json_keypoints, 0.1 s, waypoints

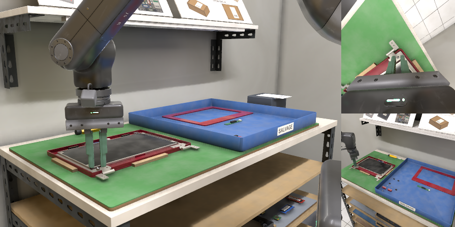R 592 11 835, 0 0 -100, 79 61 0, 13. Base. Camera 179 532 1064, 42 -89 -20, -91 -42 0
{"arm": {"points": [592.6, 10.4, 955.2, 579.5, 0.7, 835.2, 605.3, 20.4, 835.2]}, "base": [0.0, 0.0, 0.000]}

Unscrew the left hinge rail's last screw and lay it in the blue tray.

{"arm": {"points": [592.6, 10.3, 955.2, 576.3, 7.6, 835.3, 608.3, 13.5, 835.2]}, "base": [-0.4, -0.3, 0.000]}
